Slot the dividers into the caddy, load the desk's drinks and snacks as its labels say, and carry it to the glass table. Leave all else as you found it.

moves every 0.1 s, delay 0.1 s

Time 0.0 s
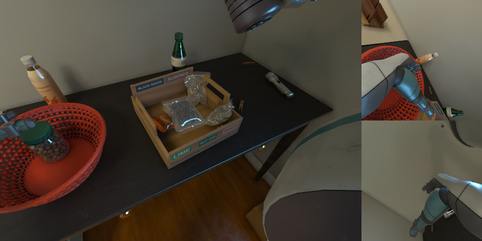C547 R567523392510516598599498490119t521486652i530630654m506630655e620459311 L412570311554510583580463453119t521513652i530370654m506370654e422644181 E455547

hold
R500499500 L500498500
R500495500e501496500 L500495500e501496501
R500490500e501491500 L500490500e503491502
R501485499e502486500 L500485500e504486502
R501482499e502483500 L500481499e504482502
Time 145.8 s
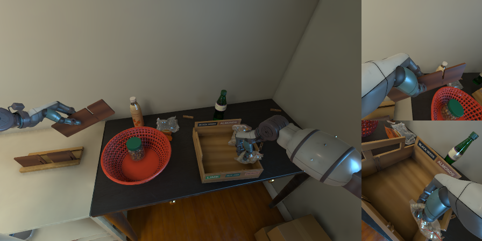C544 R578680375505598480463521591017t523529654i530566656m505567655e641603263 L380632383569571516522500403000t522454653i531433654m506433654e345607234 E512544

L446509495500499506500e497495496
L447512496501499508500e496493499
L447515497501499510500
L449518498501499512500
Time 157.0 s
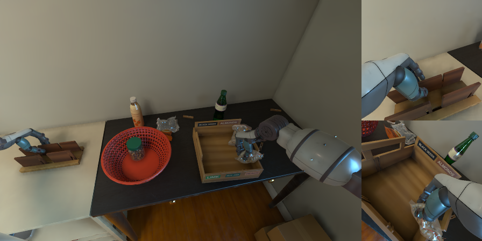C544 R578681376505598480463521591016t523530655i530566656m505566655e641603263 L323673381535593511516505401026t522466653i530419654m505419654e346608245 E512544

L505452501499501499500
L516455501499502497500
L531465503499503495500
L531479503
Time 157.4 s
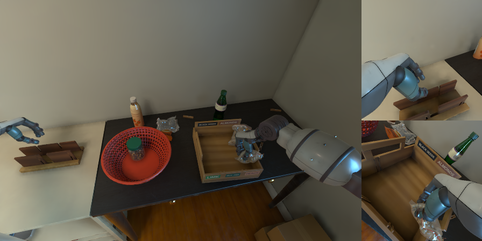C544 R578681376505598480463521591016t523530655i530566656m505567655e641603263 L329656382538592509514504401026t522466653i530419654m505419654e342602242 E512544

L517490502500501498500
hold
hold
L499501500500500499500
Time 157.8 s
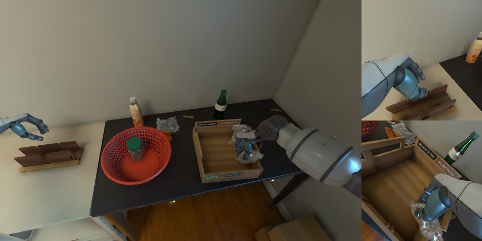C544 R578681376505598480463521591016t523530655i530566656m505567655e641603263 L333653382540591509513504401026t522466653i530419654m505419654e342601241 E512544

L500500500
hold
L507499501500501499500t500496500i500501500m501502500
L526496503500502496500t500494500i500504500m501505500e500500499
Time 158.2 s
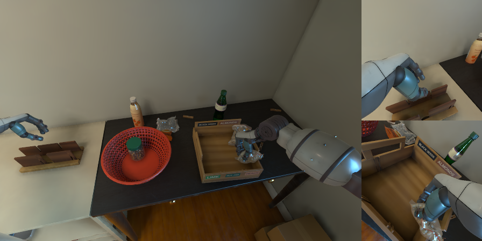C544 R578681376505598480463521591016t523530655i530566656m505567655e641603263 L334653382541591509513504401025t522465653i530419654m505419654e342602242 E512544

L545493504499503494500t500494500
L554491505499503493500t500495500i500504500m500505500
L555492505499503493500t499495500i500504500m500505500
L555493505499504493500t499496500i500504500m500505500
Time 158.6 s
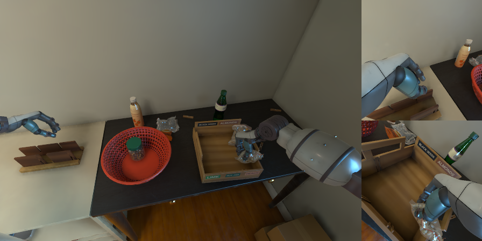C544 R578681376505598480463521591016t523530655i530566656m505567655e641603263 L355650384549587506509501400012t522458653i530424654m506425654e342603241 E512544

L555494505500504494500t500495500i500504500m500505500
L555495504500504495500t500495500i500504500m500505500e502504505
L556496504500504495500t500495500i500504500m500505500e502502506
L556496504500503496500t500495500i500504500m500505500e502502508
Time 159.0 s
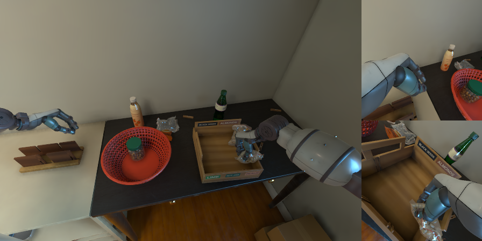C544 R578681375505598479463521590016t523530655i530566656m505566655e641603263 L378648385555583502504500400001t521452654i530429654m506432655e343604243 E512544

L556496504500503497500i500504500m500504500e504504510
L556500503499503499500i500505500e504505511
L556499504500503499500t500497500i500501500e506507514
L556500504500504499500t500492498i500504499m500502499e507507516
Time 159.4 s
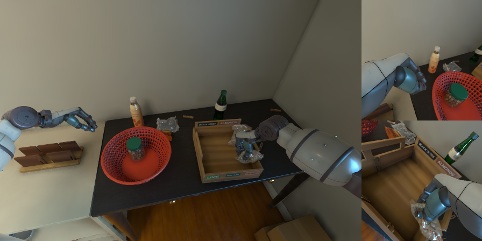C544 R578681375505598480463521591016t523530655i530566656m505566655e641603263 L401647386557582499500499400000t522449654i530433655m506436655e345606248 E512544

L556500504500504499500t501488495i500506497m500504498
L556499504501503500500t501491497i500506498m500503499
L557501503500503500500t500496499i499503499m500501500
L557500503500503500500t500498499i499502499
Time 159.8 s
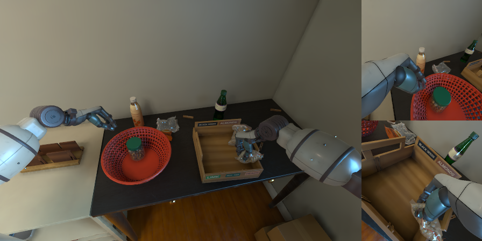C544 R578681376505598480463521591016t523530655i530566656m505566655e641603263 L424647387557582496494500400000t521447653i530433655m506437654e349610256 E512544

L556499503500503499500t500499499i500501499m500499500
L556500503500503499500
L557500503501504500500t500497499i500502500m500500499
L556500503501504500500m500501500
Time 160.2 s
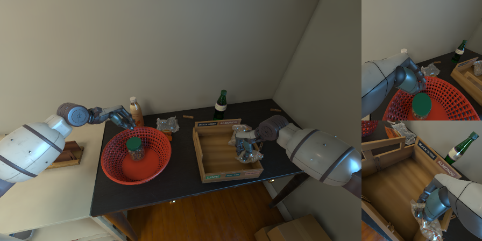C544 R578681376505598480463521591016t523530655i530566656m505566655e641603263 L448647388557582494490500401000t521448653i530432654m506436654e358618266 E512544

L556500503500503500500t501497499
L556500503500503500500
L557500503500503500500i500502499
L557500503500503499500
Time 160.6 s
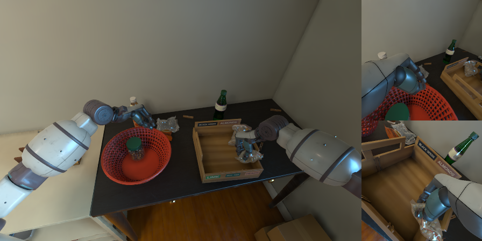C544 R578681376505598480463521591016t523530655i530566656m505566655e641603263 L471647389556582491485500401000t521448653i530433655m506437654e370626276 E512544

L557500503500503499500
L556501503500503501500
L557500502501503502500
L557500501501504502500
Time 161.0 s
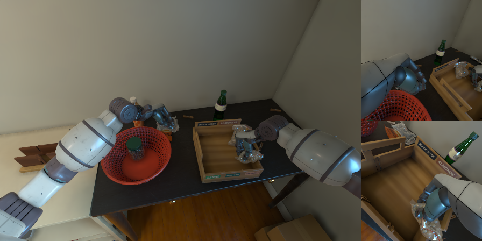C544 R578681376505598480463521591016t523530655i530566656m505566655e641603263 L494647390555583489481500402000t521448653i530433655m506437654e386633286 E512544

L557500500501504503500
L557500500501503504500
L557499499501503505500
L558499498502503505500
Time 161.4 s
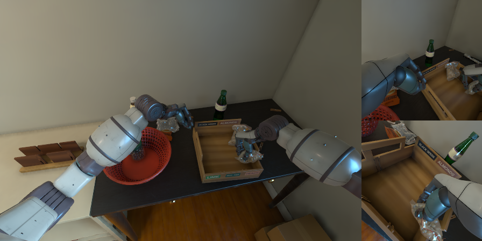C544 R578681376505598480463521591016t523530655i530566656m505566655e641603263 L518647390550585487475499403000t521448653i530433655m506437654e403637296 E512544

L558499497502503506500
L558500496502503507500
L557499497503504508500
L557502497503504508500
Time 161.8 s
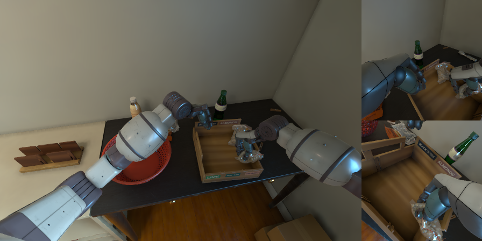C544 R578681376505598480463521591016t523530655i530566656m505566655e641603263 L541647389541590487471500404000t521448653i530433655m506437654e423637305 E512544

L551509497502503507500
L535522497
L518534498501501502500
L505541500
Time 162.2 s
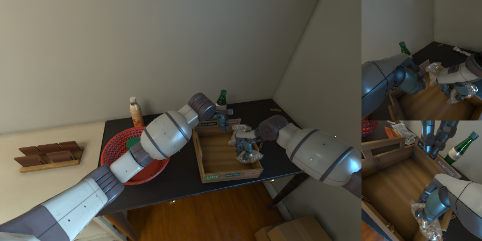C544 R577681376505598479463521591016t523530655i530566656m505566655e641603263 L556655388534593488468499405000t521448653i530433655m506437654e436638308 E512544

L501541500
L499542500
L500542500
L500542500e499508490
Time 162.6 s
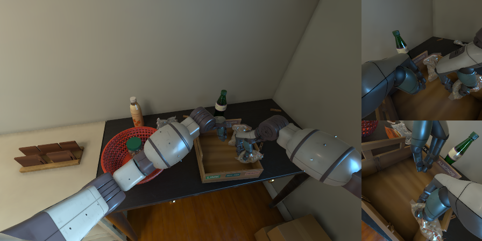C544 R578681376505598480463521591016t523530655i530566656m505567655e641603263 L557672388534593488467499406000t521448653i530433655m506437654e437642303 E512544

L500536500
L499522500
hold
hold
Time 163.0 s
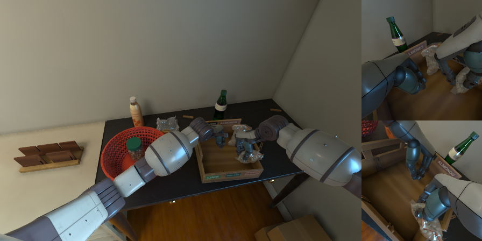C544 R578680375505598480463521591016t523530655i530566656m505566655e641603263 L556682388534593488467500406000t521448653i530433655m506437654e437643300 E512544

hold
hold
hold
L500500500
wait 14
L500501500
Rt499513497i500492498m500496499 L501505500
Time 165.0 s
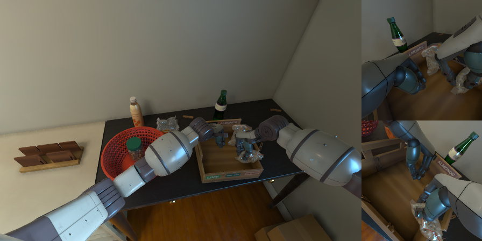C544 R578681375505598480463521591016t523530655i530566656m505567655e641603263 L556682388534593488467500405000t521448653i530433655m506437654e437643300 E512544

Rt500519496i499488496m501494498 L502510500
Rt500526493i499484494m501492497 L502513500
Rt500527492i499483493m501491496 L502512500
L502512500
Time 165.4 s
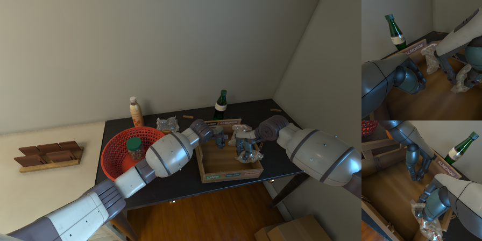C544 R578681375505598480463521591013t523532654i531565656m506566655e641603263 L557686388534593488467500406000t521448653i530433655m506437654e438644299 E512544

L501511499
L501509500
L500507500
L500507500
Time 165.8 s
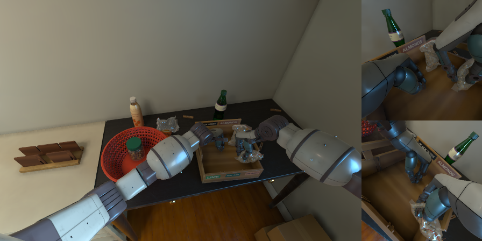C544 R578681375505598480463521591012t523532654i532565655m506565655e641603263 L558689388534593488467500406000t521448653i530433655m506437654e439645299 E512544

L499509499
L499511499
L499512499
R501497500501503501500 L499512499
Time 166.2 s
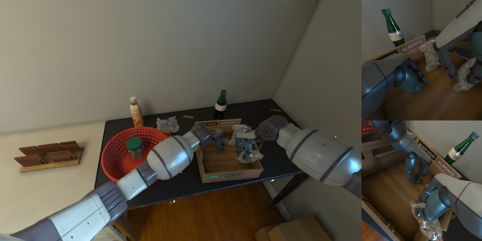C544 R578681376505598480463521591012t523532654i532565655m506564654e641603264 L558690389534593489467501406000t521448653i530433655m506439652e439645299 E512544

R502493499502506501500
R503490498503507502500t501526493
R502489498503506502500 L498511497
R502489498502506502500
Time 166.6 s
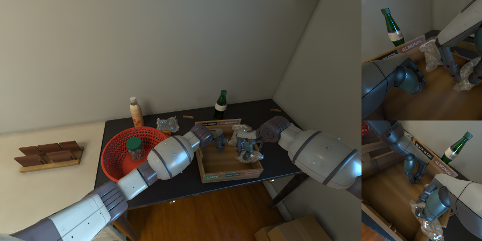C544 R578679374502598482470517594012t522533654i532564655m506565655e644603259 L558690389534593489467501406000t522448653i530433655m506440651e439645299 E512544

R502488498502507501500
R501487498503506501500i497484494
R501486497503505501500m501490495
R501486497502504501500t502524493m501489495
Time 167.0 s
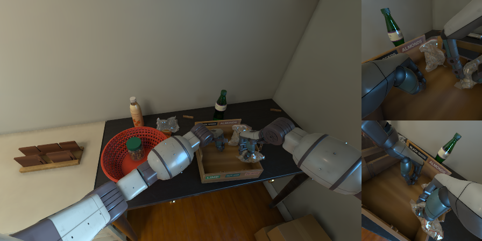C544 R579676373498599486477513597011t521535654i530565656m506568656e646603255 L558690388534593489467501406000t522448653i530433655m506441651e439645298 E512544

R501485496502502501500t503525493i499483493
R502485496502501501500 Lt500496499
R502485496502500500500t502525493m500487494
R502484496502499500500 Lt500489497i499506498m500495504
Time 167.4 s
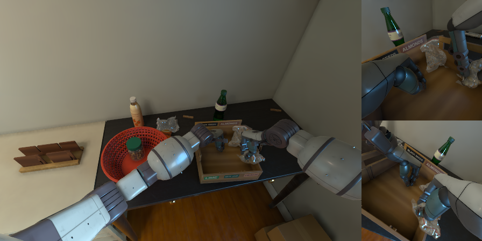C544 R579672371496599490480509598011t522536654i528565655m506570658e648602251 L558690388534593488467500406000t522449653i530433655m506443650e439645298 E512544

R502485496502499500500 Lt501483494i499510496m500498502
R502488497 Lt501481493i499511496
R501499498e502497500
Re501498502
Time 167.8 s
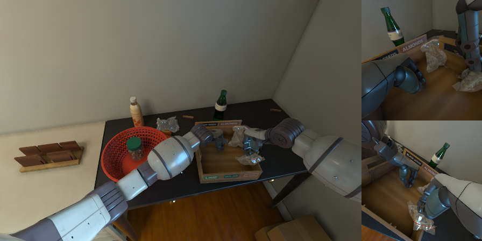C544 R580668370496600493479507598000t522546652i528559654m506558652e650600251 L558691389534593489467500406000t522447653i529434654m507442650e439645299 E512544

Li500511495
hold
hold
hold
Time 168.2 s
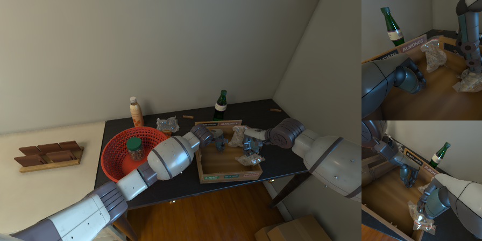C544 R580668370497600492479507598000t522546652i528559654m506558652e650600251 L558691388534593488467500406000t522447653i530434654m507443650e439645299 E512544

hold
hold
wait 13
R500503501t501511497i500493497m500501500
Rt500492503i501518505m499525507
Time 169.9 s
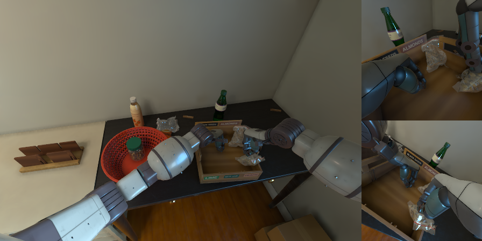C544 R580668370497600492479507598000t522546652i528559654m506558652e650600251 L558691388534593489467500406000t522447653i530434654m507443650e439645299 E512544

Rt498460504i502546505m499552506
Rt496445501i501561501m500562501
Rt500448496m501542497
Rt502462491
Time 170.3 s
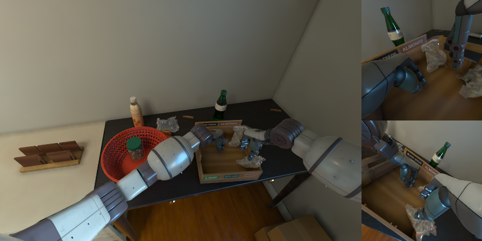C544 R580669370497600492479507598089t520504656i530613658m505615658e650600251 L558691388534593488467500406000t522447653i530434654m507443650e439645299 E512544

Rt502478493i500512496m500510497
Rt500497499m500506498
Rt499507503 Lt501484493i500510496m499498502
Lt501483493
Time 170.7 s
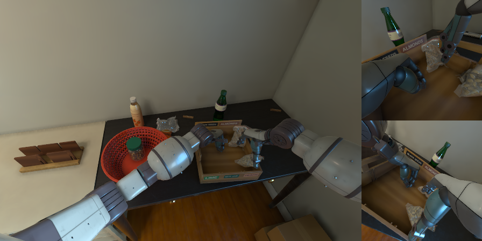C544 R580669370497600492479507598119t522479649i530624655m506630654e650600251 L558691388534593489467500406000t522447653i530434654m507443650e439645299 E512544

Li499510496
Rt500502501
R501500500497500499500
R502499500491501497500 Lt502483494i499511496m500499503
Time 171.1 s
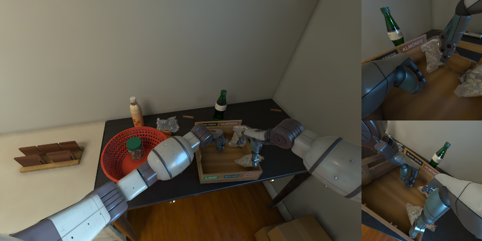C544 R580669370497600492479507598119t522486652i530624655m506630654e649600251 L558691388534593489467500406000t522446652i530434654m506443649e439645299 E512544

R503498500485501494500
R503497501482502493500 Lm500499502
R504497500482502492500 Lt501484494
R504498499482502492500 Lt501485494i499510496m500498502
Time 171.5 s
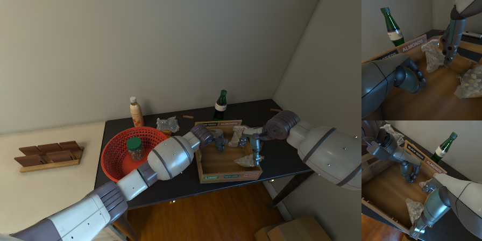C544 R581668368504596472483528594119t522486652i530624655m506630654e645598262 L558691388534593489467500406000t522446653i530433654m506443649e439645299 E512544

R504501499482501492500 Lt501484494i499511496
R504506500483501493500 Lt502483493
R503513500487501495500e485498523 Li499512495m500499502
R502518501493501497500
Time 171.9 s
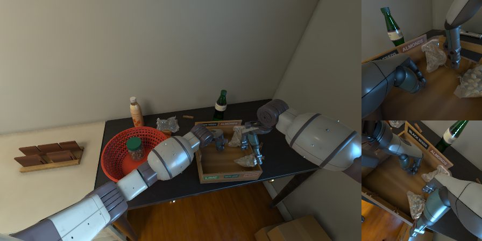C544 R583668367512586450489551585119t522486652i530624655m506630654e639597273 L558691388534593489467500406000t522446653i530433655m506443649e439645299 E512544

R501520501
R501521500
R501519498
R501514495
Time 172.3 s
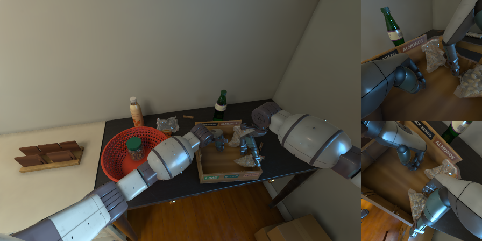C544 R584676367513583447490555583119t522486652i530624655m506630654e637599274 L558691388534593489467500406000t522446653i529433654m506443649e439645299 E512544

R500508491
R501503489
R501501489
R501501489i500506498
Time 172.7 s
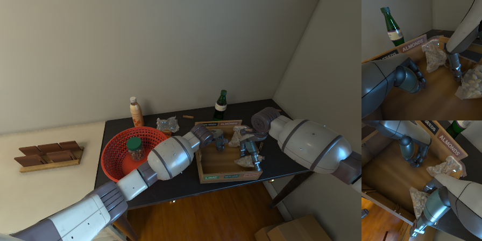C544 R584679363513584447490554583119t522486652i530625655m506632654e639600271 L558691388534593488467500406000t522446653i529433654m506443649e439645299 E512544

R501502489i500506498m500497501
R502502489i500506498m500495501
R502502488m500492502
R502502488m500489503
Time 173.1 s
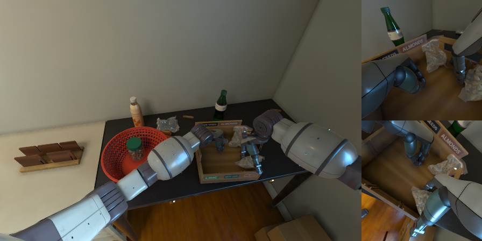C544 R584679359513585448489553584119t522486652i530632653m506639652e641600267 L558691388534593488467500406000t522446653i529434654m506443649e439645299 E512544

R502503487m500485504
R503503487i500498501m500482504
R503503486i500497501m500480504
R503502486i500496501m500477504
